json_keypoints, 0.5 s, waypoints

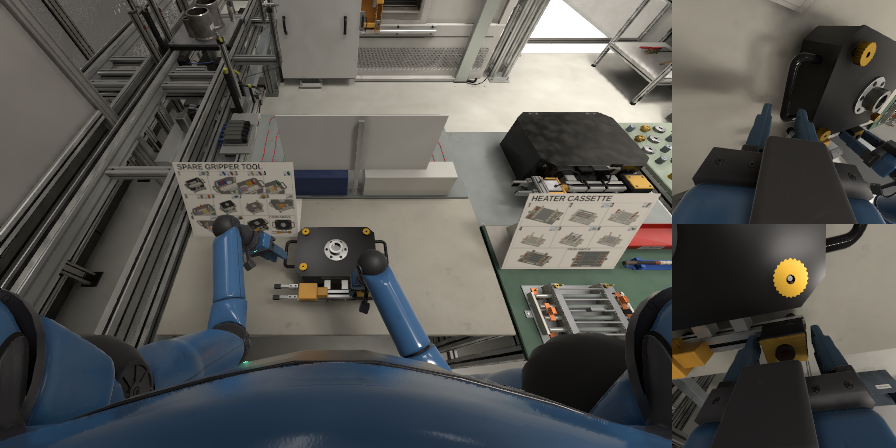R 356 -92 79, -1 0 -100, 0 -100 0, 73. L 477 200 90, 0 -50 -87, 0 -87 50, 35. Base. Head 0 58. Camera 101 0 906, 53 0 -85, 0 -100 0
{"right": {"points": [356.5, -92.0, 198.8, 355.9, -45.7, 78.7, 355.8, -138.9, 78.9]}, "left": {"points": [477.1, 259.3, 193.7, 476.9, 176.0, 103.1, 476.7, 223.3, 76.0]}, "base": [0.0, 0.0, 0.000], "head": [-0.002, 1.012]}

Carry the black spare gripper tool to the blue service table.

{"right": {"points": [356.3, -93.9, 211.3, 356.3, -47.5, 91.3, 356.2, -140.8, 91.4]}, "left": {"points": [476.1, 259.1, 194.3, 476.0, 175.8, 103.7, 475.8, 223.1, 76.6]}, "base": [-0.2, -0.1, 0.000], "head": [0.000, 1.013]}
